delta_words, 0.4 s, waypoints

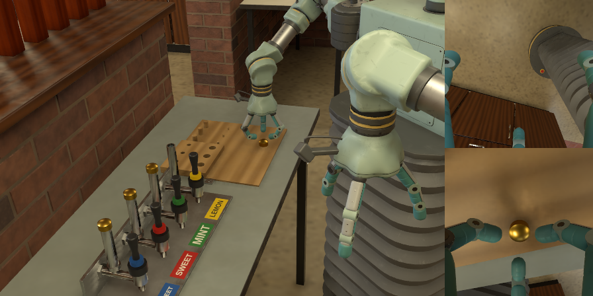R 75 818 1443, 0 100 0, 91 0 41, 43, tips 0 -30 133, 25 14 133, -26 14 132. L 178 496 622, 0 100 0, -50 0 87, 142, tips 0 82 147, 71 -41 147, -71 -41 147. Base. Camera 849, -3 51 86, 100 6 0

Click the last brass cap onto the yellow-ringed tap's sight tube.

R right 1 down 14 close 1t500501500i500500500m501500500 L right 1 tipaway 0 B500500500
